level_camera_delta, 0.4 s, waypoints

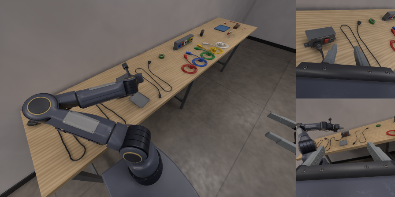R 430 364 170, -72 7 69, 69 19 70, 110. L -84 481 561, 0 50 87, 96 -24 14, 43. Camera 648, 0 78 62, 100 0 0

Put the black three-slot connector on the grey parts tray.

R500500500500500500500 L449567522472451509500
